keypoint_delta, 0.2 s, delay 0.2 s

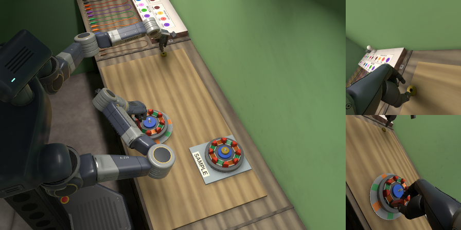R -141 1097 825, 12 98 -13, 74 0 68, 2, tips 15 35 124, 16 59 125, 7 45 63, -10 43 56, -22 42 51. L -44 1145 1352, 0 100 0, -35 0 -94, 13, tips 15 -27 124, 15 -67 125, 7 -43 74, -10 -40 66, -21 -39 59. Base. Camera 2011, 0 79 62, 100 0 0

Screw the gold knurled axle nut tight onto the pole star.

R500501499504499504497499498t502512496i502489496m500500500r500499500l501500500 L500502500498500495501500504t500504500i500496500m500500499r500500500l500500500 B500500500
